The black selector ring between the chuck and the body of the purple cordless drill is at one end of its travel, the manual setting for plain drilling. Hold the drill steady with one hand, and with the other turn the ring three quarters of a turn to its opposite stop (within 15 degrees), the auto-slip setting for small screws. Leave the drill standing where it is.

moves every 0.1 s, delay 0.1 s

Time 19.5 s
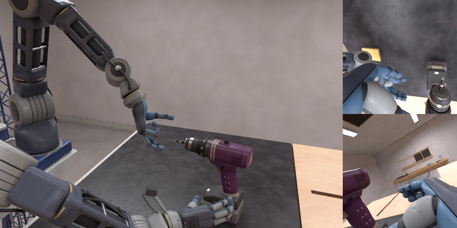C521 R528616406553512584583472451080t512493604i517585605m503586605r489586602e425567361 L497583441591542506531424557080t513507604i520414605m505415605r491466555e402493470

done
